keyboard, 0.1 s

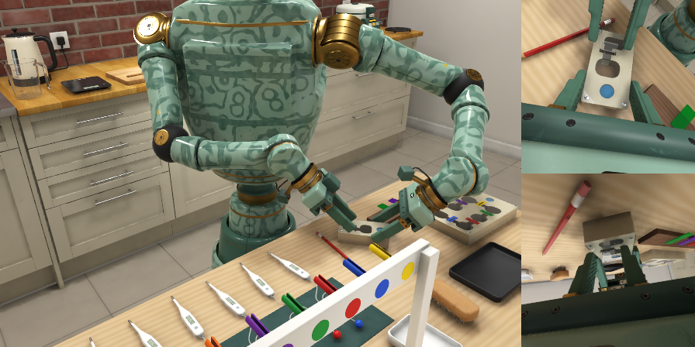R 183 529 827, 69 70 -18, 24 1 97, 35. L 247 545 819, -71 68 17, 24 0 97, 59. Camera 575, -1 44 90, 100 3 0

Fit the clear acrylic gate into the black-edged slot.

R> z8 L> x10
